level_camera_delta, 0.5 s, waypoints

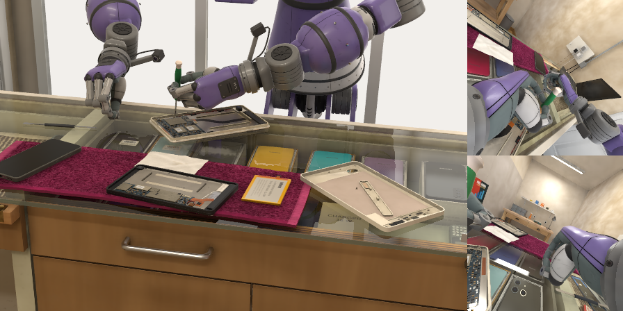R -225 506 1347, 4 82 -57, -22 -55 -81, 0, tips 17 40 106, 19 53 108, 7 44 71, -10 41 63. L -108 458 1429, -82 19 54, 50 -22 83, 2, tips 18 -34 106, 19 -57 108, 6 -45 65, -10 -43 57. Camera 538, 1 39 92, 100 -2 0

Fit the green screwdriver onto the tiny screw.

R500500500t500501500i500499499m500500500r500500500 L502500500500500500498t500498499i501504498m500500500r500500500
